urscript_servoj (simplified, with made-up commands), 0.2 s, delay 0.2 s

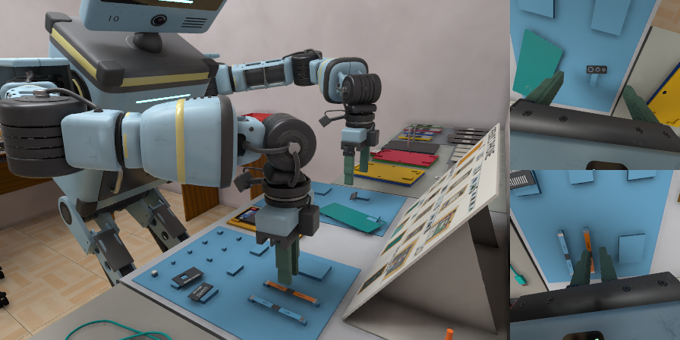R joints 120 26 -93 70 89 -85 38, 630 -176 788, 0 0 -100, -12 99 0, 16. L joints 132 36 -106 83 -82 80 -135, 598 230 821, 0 0 -100, 0 100 0, 100. Torso joints 310. Base. Camera 855 -558 1098, -56 77 -31, 82 58 -5
right: servoj([2.0964, 0.4525, -1.6235, 1.2302, 1.5500, -1.4783, 0.6608])
right: rq_move(218)
left: servoj([2.2982, 0.6315, -1.8435, 1.4487, -1.4267, 1.4031, -2.3549])
left: rq_move(24)
set_torso([0.310])
set_base([0.000, 0.000, 0.0000])

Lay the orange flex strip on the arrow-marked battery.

right: servoj([2.1039, 0.4464, -1.6534, 1.1787, 1.5660, -1.4542, 0.7315])
